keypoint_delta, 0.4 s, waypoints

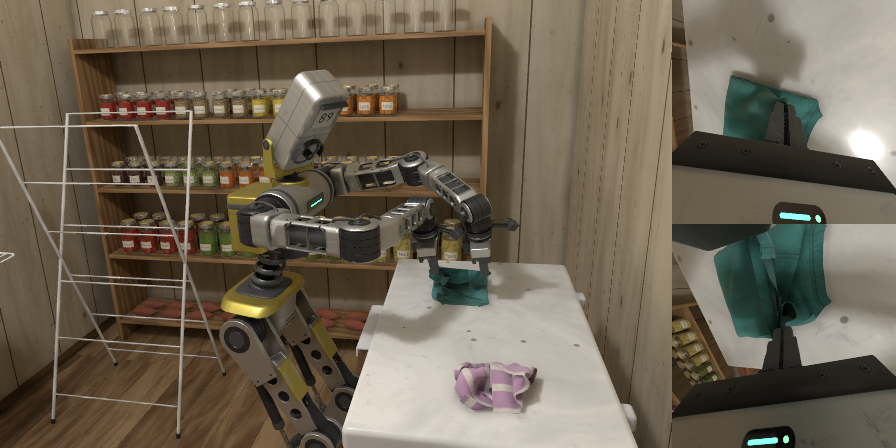R 245 600 1475, 24 92 31, -21 36 -91, 2. L 373 600 1444, 21 93 30, -20 34 -92, 4. Base. Camera 1535, -1 30 95, 100 4 0

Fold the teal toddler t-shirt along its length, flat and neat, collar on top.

R501529483494497509492501501 L495529484500501499502497507 B500500500
